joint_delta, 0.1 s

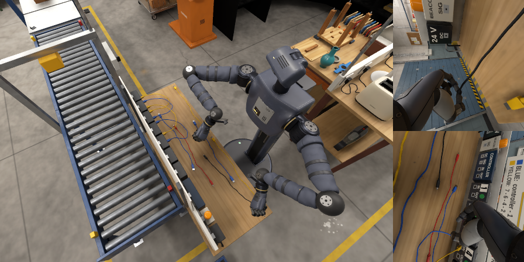R joints 87 44 -101 134 38 -85 27, 458 -158 137, 35 -56 -75, 61 74 -27, 14, tips 15 26 125, 15 67 126, 6 43 75, -10 40 66, -21 40 59. L joints 105 60 -147 134 23 -99 81, 392 415 86, -11 74 -67, -99 -15 0, 2, tips 18 -35 106, 19 -58 108, 6 -45 63, -10 -43 56, -22 -42 51. Torso joints 766. Base. Camera 742 351 1227, -24 -43 -87, -85 52 -2

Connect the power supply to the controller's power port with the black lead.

R472411500476458386609499t500501500i500500500m500500500l500500499 L501501499500499501499498t501494497i500506497m500500500r500500500l500500500 B500500500
